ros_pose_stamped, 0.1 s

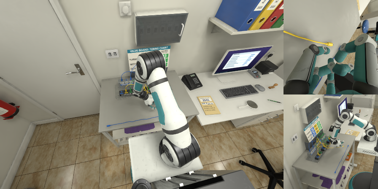R 460 -59 910, -20 -66 -72, -98 9 19, 27, tips 0 -17 145, 26 -8 108, 16 21 108, -12 17 147, 20 7 93. Base. Camera 15 173 1732, 58 -12 -81, -20 -98 0
pose: {position: {x: 0.4604, y: -0.0590, z: 0.9101}, orientation: {x: 0.649, y: -0.664, z: 0.179, w: 0.326}}
gripper: {position: 0.0268}
thumb: {thumb_x: 0.0000, thumb_y: -0.0170, thumb_z: 0.1452}
index: {index_x: 0.0259, index_y: -0.0085, index_z: 0.1084}
middle: {middle_x: 0.0160, middle_y: 0.0214, middle_z: 0.1078}
ring: {ring_x: -0.0121, ring_y: 0.0165, ring_z: 0.1469}
little: {little_x: 0.0204, little_y: 0.0069, little_z: 0.0926}
base: {forward: 0.0000, left: 0.0000, turn_left: 0.000}

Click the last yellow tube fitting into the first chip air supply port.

pose: {position: {x: 0.4707, y: -0.0606, z: 0.9123}, orientation: {x: 0.597, y: -0.712, z: 0.147, w: 0.339}}
gripper: {position: 0.0266}
thumb: {thumb_x: 0.0000, thumb_y: -0.0171, thumb_z: 0.1452}
index: {index_x: 0.0260, index_y: -0.0082, index_z: 0.1085}
middle: {middle_x: 0.0161, middle_y: 0.0215, middle_z: 0.1077}
ring: {ring_x: -0.0114, ring_y: 0.0169, ring_z: 0.1470}
little: {little_x: 0.0199, little_y: 0.0065, little_z: 0.0937}
base: {forward: 0.0000, left: 0.0001, turn_left: 0.000}
